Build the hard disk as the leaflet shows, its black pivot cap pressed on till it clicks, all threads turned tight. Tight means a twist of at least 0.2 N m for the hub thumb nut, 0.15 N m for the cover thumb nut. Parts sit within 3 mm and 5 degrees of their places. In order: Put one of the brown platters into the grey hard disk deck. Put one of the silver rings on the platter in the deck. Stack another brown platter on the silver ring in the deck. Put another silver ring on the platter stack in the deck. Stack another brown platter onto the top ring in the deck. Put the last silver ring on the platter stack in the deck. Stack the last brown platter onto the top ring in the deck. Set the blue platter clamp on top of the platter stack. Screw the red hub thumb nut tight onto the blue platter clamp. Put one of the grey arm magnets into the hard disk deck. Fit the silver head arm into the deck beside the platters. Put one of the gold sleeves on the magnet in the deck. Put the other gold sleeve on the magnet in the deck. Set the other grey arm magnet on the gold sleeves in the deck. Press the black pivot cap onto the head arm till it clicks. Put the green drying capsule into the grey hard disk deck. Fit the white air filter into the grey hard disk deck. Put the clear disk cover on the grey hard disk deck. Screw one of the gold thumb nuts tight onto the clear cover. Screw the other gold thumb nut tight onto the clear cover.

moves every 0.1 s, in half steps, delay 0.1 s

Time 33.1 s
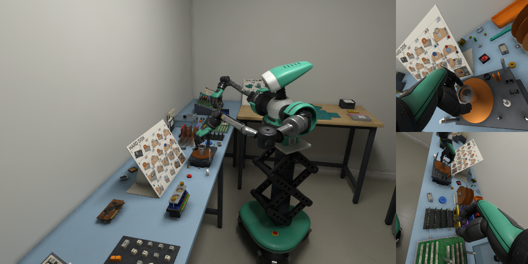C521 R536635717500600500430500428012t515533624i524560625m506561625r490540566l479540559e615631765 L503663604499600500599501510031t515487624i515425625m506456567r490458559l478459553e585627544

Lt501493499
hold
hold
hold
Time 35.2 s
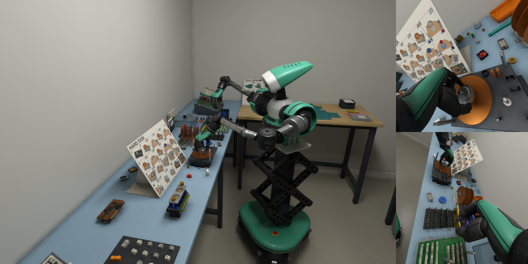C521 R536635717500600500430500428012t515533624i524560625m506561625r490540566l479540559e615631765 L503670604501600499600499510031t516487624i515425625m506456567r490458559l478459553e586629544

L502512501
L502512501
L500512500
L500510500
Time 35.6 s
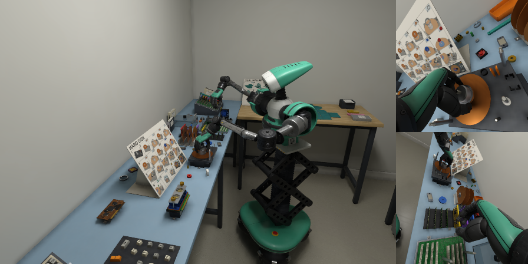C521 R536635717500600500430500428012t515533624i524560625m506561625r490540566l479540559e615631765 L503672604501600499600499510031t516487624i515425625m506456567r490458559l478459553e586630544

L500508500
L500498500
hold
hold
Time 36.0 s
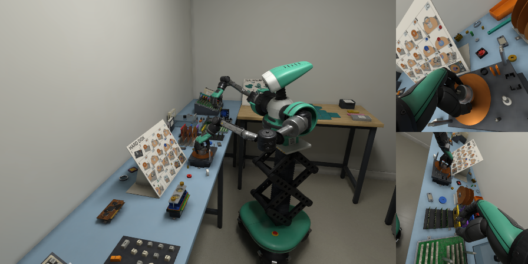C521 R536635717500600500430500428012t515533624i524560625m506561625r490540566l479540559e615631765 L503673604501600500600499510031t516487624i515426625m506456566r490458559l478459553e586631544

L502500501
hold
hold
R479504486500510500500t500497500i500502500m500502500 Lt499495500i500504500
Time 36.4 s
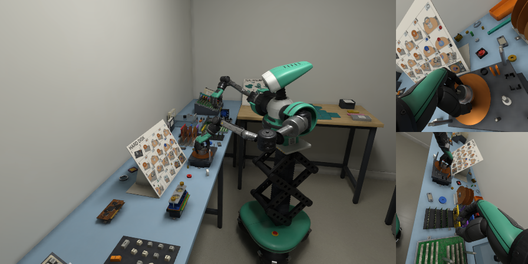C521 R536635717500600500430500428012t515533624i524560625m506561625r490540566l479540559e615631765 L503673604501600500600499510031t516487624i515426625m506456566r490458559l478459553e586631544

R456508471500520500500 Lt500499500i500501500
R430512453500532500500t500498500i500502500 Lt500501500i500499500
R413512441500540500500 Lt500502500i500499500
R404512435499544502500 L500498500t500502500i500498500
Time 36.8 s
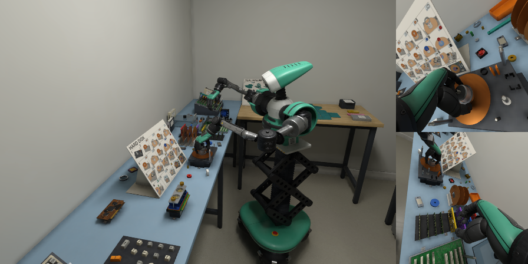C521 R525637710501600500419501442017t515531624i524562625m506562625r490540566l479540559e608627765 L503673604501600499600499510033t516488624i515424625m506456566r490458559l478459553e586631544

R403512432499546502500 L500494500t500503500i500498500
R401512432499548502500 L500472500t500505500i500492500m500500502r500500501l500500501
R401510432501548502500 L503448497t500502500m500500504r500502503l501502503
R400512434501548502500e396456443 L520432483500502500500m500500506r500501505e499486498
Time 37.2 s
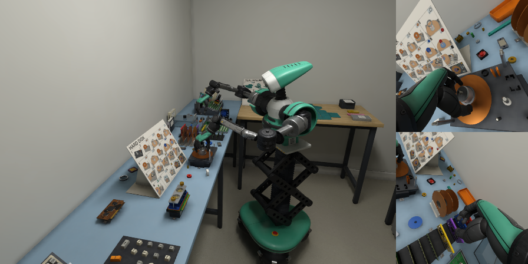C521 R504639696501600500404501472017t515531624i524563625m506562625r490540566l479540559e588617761 L503669604501600499600499510039t516492624i515419626m506456568r490458560l478459554e586630544

R400516434499546502500e402456430 L540428464500506500500r500501505l501501503e529470458
R403518432499546504500 L561430441500508500500m500500503
R410522437501546502500 L577436427500510500500t499499500m500500502r500500502l500500502
R429528450501540502500 L585444423500510500500l500500502
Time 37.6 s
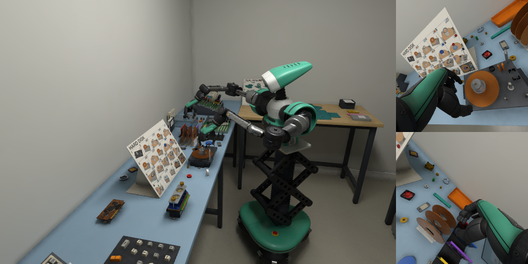C521 R483643682501600500400501506017t515531624i524563625m506562625r490540566l479540559e566608746 L513654595500600499600500505041t516492624i515416625m506456573r490460565l479461558e591624536

R450532465501530502500 L588452419501510498500r500500501
R473526484499518502500 L590456420501510498500
R493514496 L590460420501512498500e612486443
R501506502 L590466418501512498500e620482453
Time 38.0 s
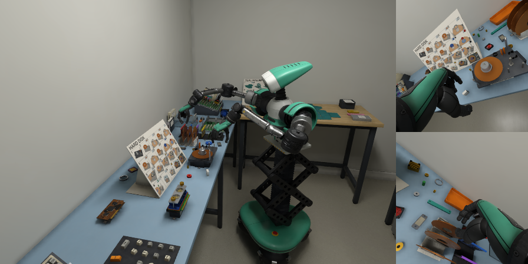C521 R473649675501600500403501524017t515531624i524563625m506562625r490540566l479540559e555607733 L531644578499600499600500498040t515491624i515416625m506456574r490460566l478461559e611622521

L591468416501510498500
R500500500 L593472415501510498500
L593476415501510498500
L592478412501510498500
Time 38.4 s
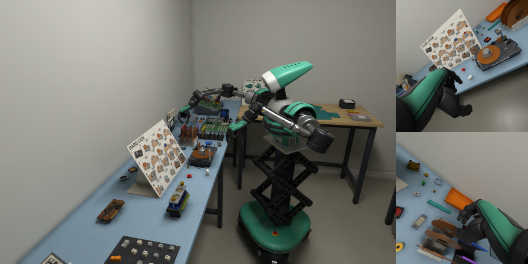C521 R474650675500600500403500524017t515531624i524563625m506562625r490540566l479540559e555607733 L551638560499600499599500490040t515491624i515416625m506456574r490460566l478461559e638619513

L591480414501510498500
L593482415501510498500
L593486415501510498500
L593492415500510500500e607498548
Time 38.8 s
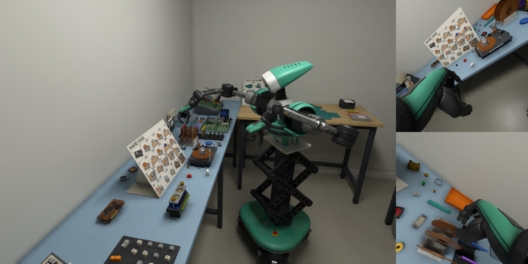C521 R474650675500600500403500524017t515531624i524563625m506562625r490540566l479540559e555607733 L570634542500600499598500483040t515491624i515416625m506456574r490460566l478461559e667615516

L588498417502510501500e589510546
L571508433502508499500e564506539
L549514454501506498500e542502529
L524512476e519504514
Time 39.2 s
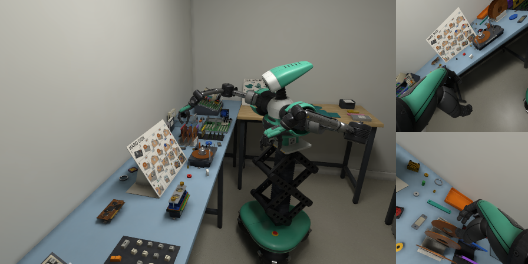C521 R474650675500600500403500524017t515531624i524563625m506562625r490540566l479540559e555607733 L587635526499600500597501476040t515491624i515416625m506456574r490460566l478461559e687616526

hold
L500500500
hold
R502502501
R501516502
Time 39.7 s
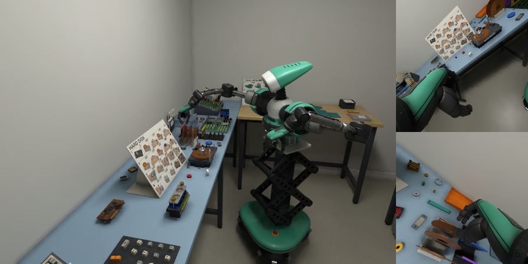C521 R473650675500600500403500524017t515531624i524563625m506562625r490540566l479540559e555607733 L589635524500600500597500475040t515491624i515416625m506456574r490460566l478461559e689616528

R501532504502500501500
R499536504
R499530502
R500516500
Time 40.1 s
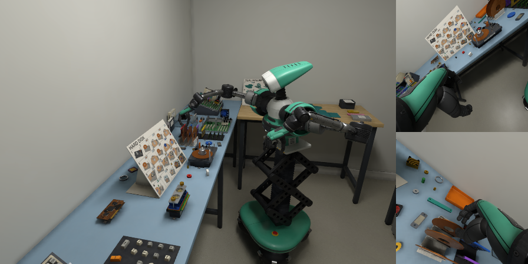C521 R474655676500600501403500524017t515531624i524563625m506562625r490540566l479540559e555609734 L589635524500600500597500475040t515491624i515416625m506456574r490460566l478461559e689616528

R502506501
hold
hold
Rt500503500i500497500m500498500
Rt500506500i500495500m500496500
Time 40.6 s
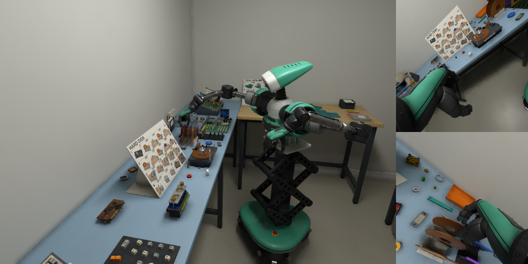C521 R474657676500600501403500524017t515531624i524563625m506562625r490540566l479540559e555610734 L589635524500600500597500475040t515491624i515416625m506456574r490460566l478461559e689616528

Ri500495500m500496500
Rt500505500i500495500m500496500
Rt500505500i500495500m500496500
Ri500495500m500496500
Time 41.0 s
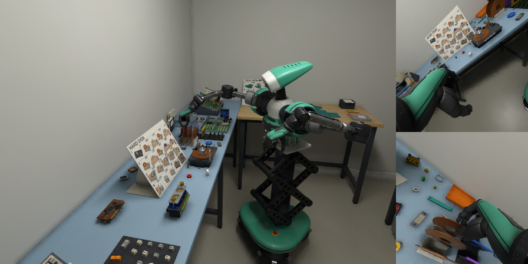C521 R474657676500600501403500524005t515537624i524557626m506558625r490540566l479540559e555610734 L589635524500600500597500475040t515491624i515416625m506456574r490460566l478461559e689616528

Rt500505500i500494500m500495500
Rt500501500i500498500m500495500
Rt501508497i499495498m500497499
Rt503525488i496488494m499491494r500500498l500500499
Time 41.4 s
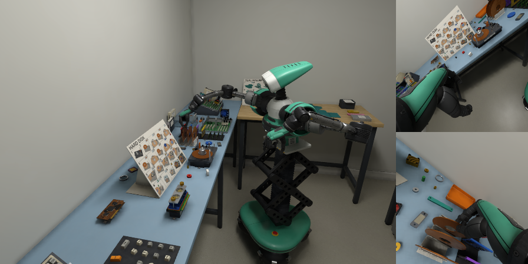C521 R474657676500600501403500524000t515539625i524553626m506553626r490540566l479540559e555610734 L589635524500600500597500475040t515491624i515416625m506456574r490460566l478461559e689616528

Rt506539478i495481491m498485490r500500497l500500497
Rt507542474i494479489m498482488
R500496500t507540475i495478488r500500497
R500482500r500500497l501501498
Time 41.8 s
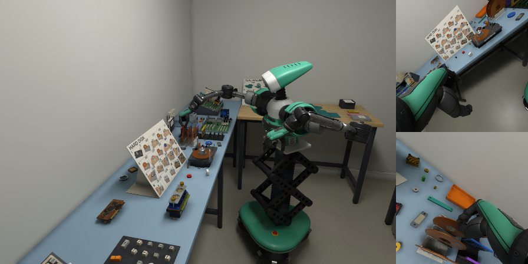C521 R474657676500600501403500524000t515542624i523553626m507553624r490540563l478540556e555610734 L589635524500600500597500475040t515491624i515416625m506456574r490460566l478461559e689616528

R500462500l501501498e502480499
R500434500i494479489r500500497l501501498
R501412498502496499500
R505400489520474495500t506539476r500501497l500500498
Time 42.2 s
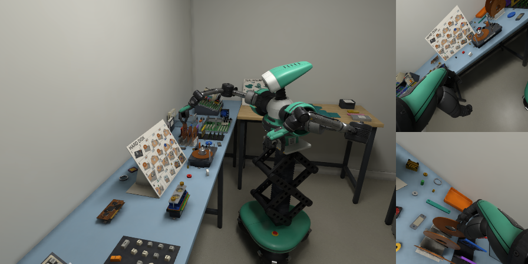C521 R473647676500600501403500524000t515542624i524552625m507553624r490540560l479541554e556607734 L589635525500600500597500475040t515491624i515416625m506456574r490460566l478461559e689616528

R509398478538452492500
R516404465548440491500e489448453
R524412455552436492500r500501498l500501498e492446450 L501500498
R536426440553436490500
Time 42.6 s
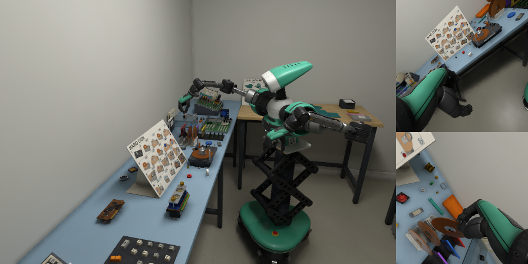C521 R476626672500596529401504489000t515542624i524552625m507553624r490541558l479541552e554598727 L589635525500600500597500475040t515491624i515416625m506456574r490460566l478461559e689616528

R546446426553436490500
R554472416554436493500r500501499
R557496412554436493500e493474444
R559518411555436491500e495478444
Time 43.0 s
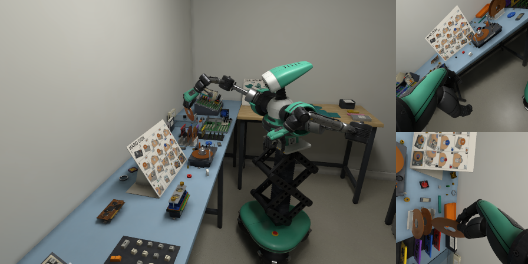C521 R486616656484578561417522449000t515542624i524552625m507553624r490542556l478542551e552589715 L589635524500600500597500475040t515491624i515416625m506456574r490460566l478461559e689616528

R560532413555436491500e495486446
R559544417554438493500e492494441
R556552422554438493500e493498444
R555558426554438495500e494500440
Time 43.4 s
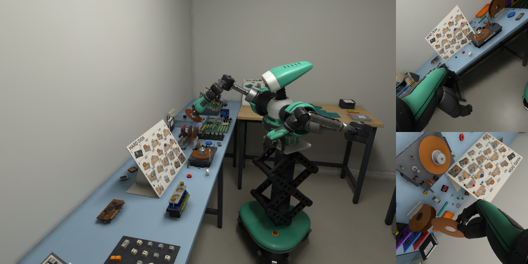C521 R497623639455551573448552432000t515542624i524552625m507553624r490542556l478542551e550586702 L589635524500600500597500475040t515491624i515416625m506456574r490460566l478461559e689616528

R554562430554440495500
R553564432556440495500
R550568435557440496500
R549570439557440498500
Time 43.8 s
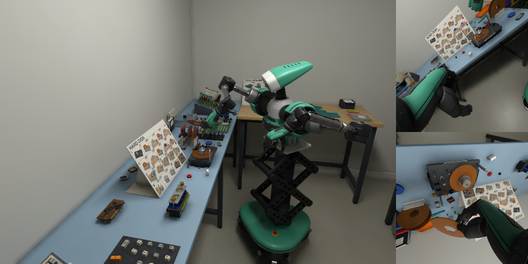C521 R507635623425524562480580444000t515542624i524552625m507553624r490542556l478542551e549587689 L589635524500600500597500475040t515491624i515416625m506456574r490460566l478461559e689616528

R548572441557440498500e507510433
R545572444556440500500e511510434
R542572450554442501500e511514439
R532564461546452501500
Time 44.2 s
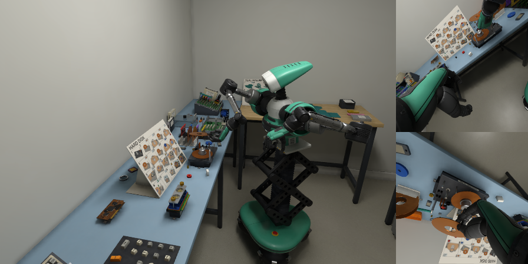C521 R516650609404505529498598478000t515542624i524552625m507553624r490542556l478542551e551589674 L589636524500600500597500475040t515491624i515416625m506456574r490460566l478461559e689616528

R520548475535464500500e500524471
R510532488521480500500e492526491
R503516497e489526501
R500506500
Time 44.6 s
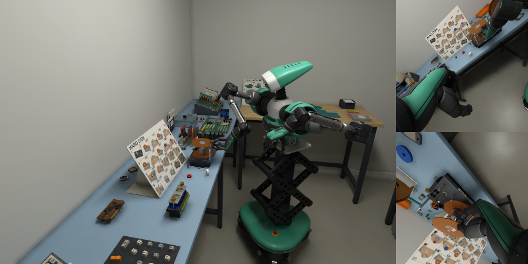C521 R520659603400500507500600501000t515542624i524552625m507553624r490542556l478542551e551594667 L589635524500600500597500475040t515491624i515416625m506456574r490460566l478461559e689616528

hold
hold
hold
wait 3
R500504500496500493500
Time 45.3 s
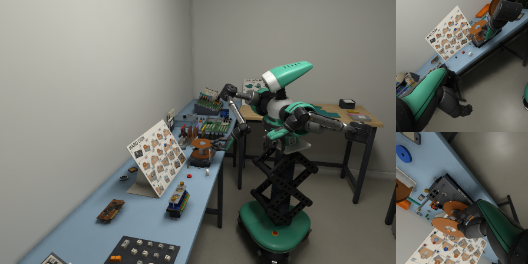C521 R520660603400500508500600500000t515542624i524552625m507553624r490542556l478542551e550596667 L589635524500600500597500475040t515491624i515416625m506456574r490460566l478461559e689616528

R501510498494500484500
R499514498493500479500
R496514499493500479500
R498516499494500486500
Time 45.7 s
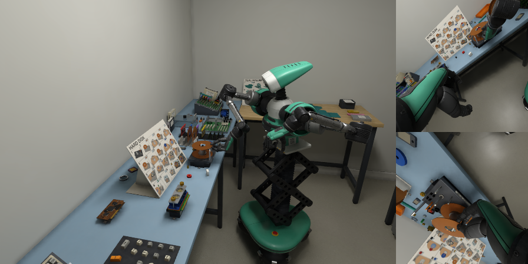C521 R519662603401510508510599497000t515542624i524552625m507553624r490542556l478542551e549598670 L589635524500600500597500475040t515491624i515416625m506456574r490460566l478461559e689616528

R500516500498500493500
R500514500
R500514500
R500516500
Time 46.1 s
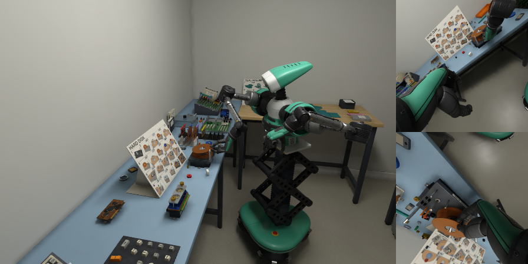C521 R519666603402518507517598495000t515542624i524552625m507553624r490542556l478542551e548600672 L589635524500600500597500475040t515491624i515416625m506456574r490460566l478461559e689616528

R500518500498500499500
R500512500499500496500
R499506502499500489500
R499500502498500479500
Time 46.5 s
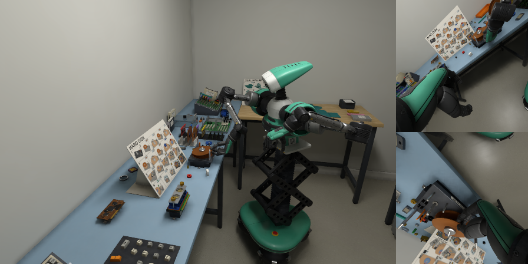C521 R519670603402519507518598494000t515542624i524552625m507553624r490542556l478542551e547602671 L589635524500600500597500475040t515491624i515416625m506456574r490460566l478461559e689616528

R498500501498500470500
R498500499498500464500
R498502499498500462500
R498502501497500468500t507538477m498480488r499501500e494506519
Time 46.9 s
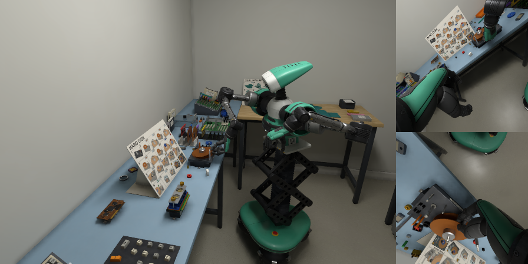C521 R519671603408538507538592493000t515543623i524552625m507554625r490542556l478542551e545604676 L589635524500600500597500475040t515491624i515416625m506456574r490460566l478461559e689616528

R498502501498500479500
R498500499499500489500
Ri493478488m498479486
hold
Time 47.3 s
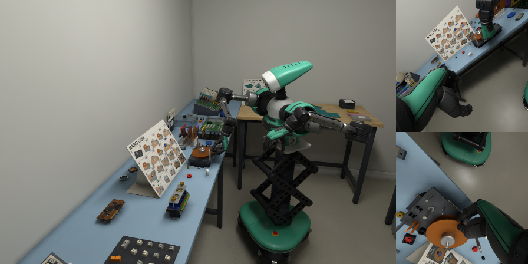C521 R519672603416553506553584491000t514543623i524552625m506555626r490543556l478542551e545605679 L589635524500600500597500475040t515491624i515416625m506456574r490460566l478461559e689616528

hold
R499500502502500499500t504520491i496489495m499488494 L507498481500488500500t500501500i500499500
R500498500505500497500t499500500i499500500m499500500 L517496457500472500500
R502496501507500498500t500499500i500501500m499501500 L526490433500456500500i500499500
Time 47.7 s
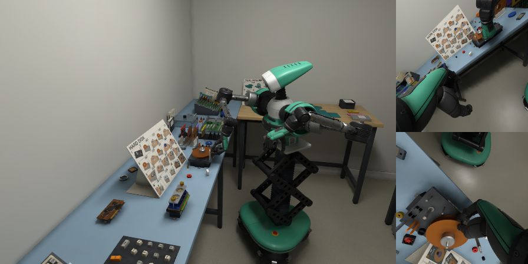C521 R519672603416554506553584492000t514543623i524553625m507555626r490543556l478542551e545605678 L590635523500600500598500479040t515491624i515416625m506456574r490460566l479461559e690616528

R504496499t500498500i501501500m499501500 L532484418500446500500
R507494498502500501500t500498499i501501499m499501499 L537482409500438500500
R513494499t500498499i500502499m500502499 L538484405498436499500e513488514
R523494500t500494500i500506499m500505499r500498503l500499503 L538492405498438499500e507488510
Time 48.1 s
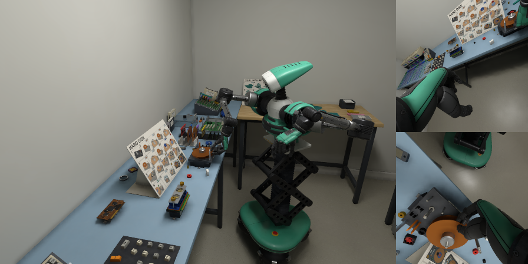C521 R520671603416554508554584495001t514540624i525555626m506557626r490543556l478542551e545604677 L596633506500600501599500517041t515492624i515415625m506456574r490460566l479461559e695613533

R532492499t501494501i499505500m500504500r500497504 L534502412498442499500e506486508
R545486496m500502500r500498507l501498506 L525518436498452499500
R549478502498504499500l500499504 L515526463498466499500
R537472538491524495500r500500504l500500503 L508520486500482500500
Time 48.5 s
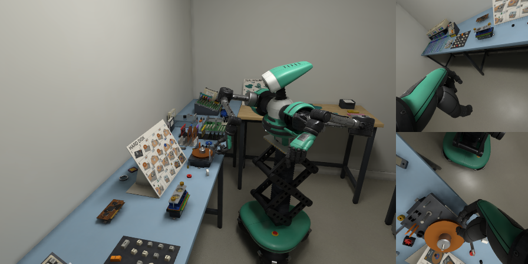C521 R526669602416554508554584495011t515534624i524561625m506561625r490540560l478540554e545603676 L603633488500600500583500555041t515492624i515415625m506456574r490460566l479461559e697611535

R516464580481546493500l500500502 L501506496
R505462604474560488500r500500502e494482608
R501460611472564490500r500500502
R499458612472564490500l501500501
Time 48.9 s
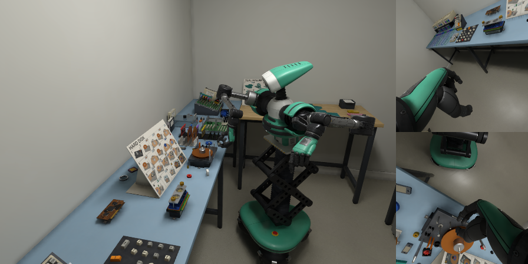C521 R532662616423560524553579469012t515534624i524561625m506561625r490540564l478540558e544600691 L604636486499600500578500562041t515492624i515415625m506456574r490460566l479461559e697610535

R499458612472564490500 L502498501
R499458612470564489500l501500501e542502637
R499458612469562491500
R498456614469562491500
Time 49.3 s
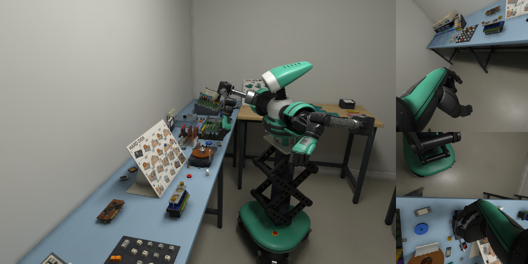C521 R533654641444572540535565432012t515534624i524561625m506561625r490540566l479540559e550599719 L604636486499600500579500562041t515492624i515415625m506456574r490460566l479461559e697610535

R498456616467560491500
R498458616467560491500
R500460616467560491500
R499460618467558491500
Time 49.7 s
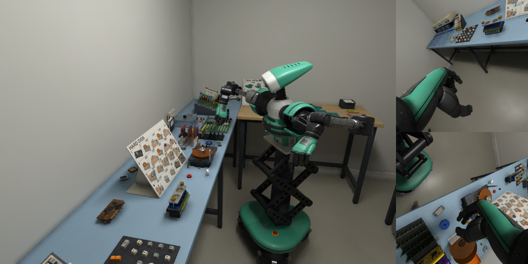C521 R534646665467585540503544410012t515534624i524561625m506561625r490540566l479540559e567606747 L604636486499600500579500562041t515492624i515415625m506456574r490460566l479461559e697610535

R498460620467558491500
R498462620465556492500
R500466621465556492500
R500470621465554492500e602556521
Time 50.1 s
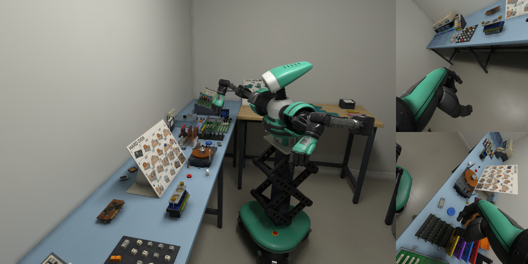C521 R535638690487596526465520408012t515534624i524561625m506561625r490540566l479540559e593618762 L604636486499600500579500562041t515492624i515415625m506456574r490460566l479461559e697610535

R500478615467550492500e583556507
R500494594473540492500
R502506565481528494500
R501510534490516497500
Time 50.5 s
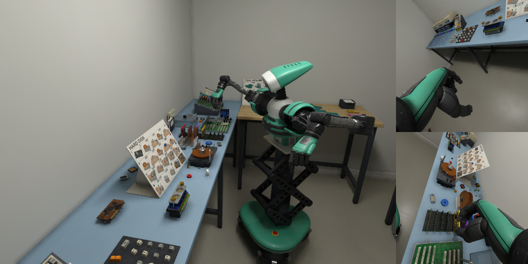C521 R535633713498600503435501424012t515534624i524561625m506561625r490540566l479540559e612629765 L604635486499600500579500562041t515492624i515415625m506456574r490460566l479461559e697610535

R499500510
hold
hold
R500500500
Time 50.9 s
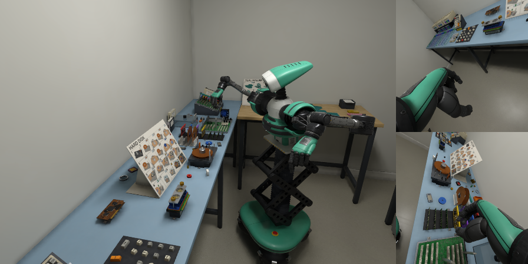C521 R536635717500600499430499429012t515534624i524561625m506561625r490540566l479540559e615631765 L604636486500600500579500562041t515492624i515415625m506456574r490460566l479461559e697610535

B500501497
B499502492
B499504486
B498506480
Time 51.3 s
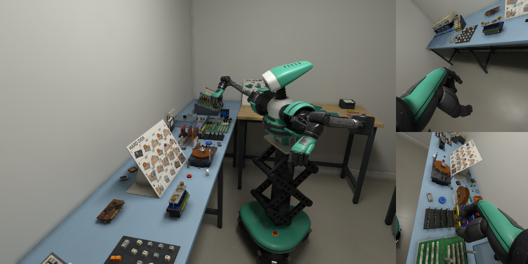C521 R537635718500600499429499429012t515534624i524561625m506561625r490540566l479540559e617631765 L602636487500600500579500561041t515492624i515415625m506456574r490460566l479461559e696610535

B498507473
B497508467
B497510462
B496512457
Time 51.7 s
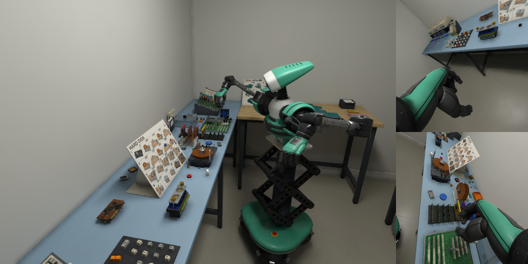C521 R544635723499600499424499435012t515534624i524561625m506561625r490540566l479540559e628631764 L592636487500600500584500555041t515492624i515415625m506456574r490460566l479461559e690610528

B496513452
B496515447
B496516442
B495517438
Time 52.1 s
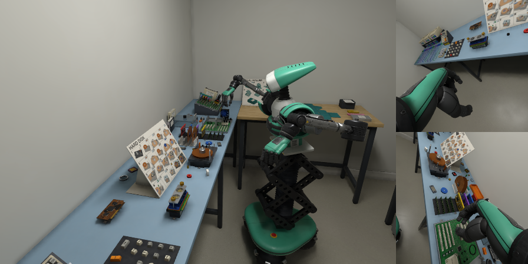C521 R560635731499600499416499446012t515534624i524561625m506561625r490540566l479540559e648631760 L574636491500600500591500542041t515492624i515415625m506456574r490460566l479461559e676610518

B495518434
B494519430
B494520426
B494521424
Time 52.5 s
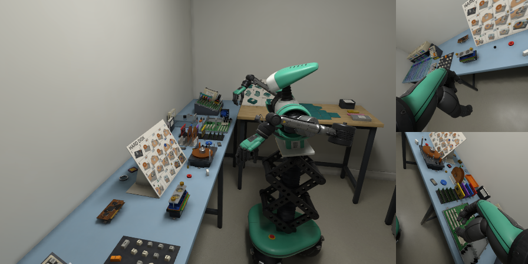C521 R582635739499600499407499464012t515534624i524561625m506561625r490540566l479540559e675631749 L549636500500600500597500524041t515492624i515415625m506456574r490460566l479461559e655610506

B495522421
B494522418
B494523416
B494523416
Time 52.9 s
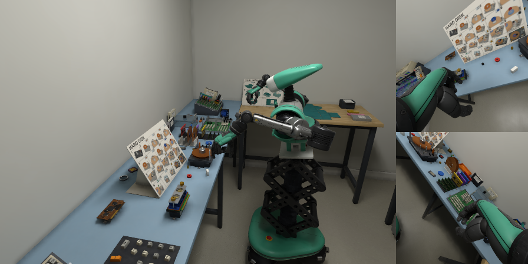C521 R611635741499600500401499487012t515534624i524561625m506561625r490540566l479540559e703631730 L523636517500600500600500500041t515492624i515415625m506456574r490460566l479461559e627610499

B494524415
B494524413
B494524413
B494523414
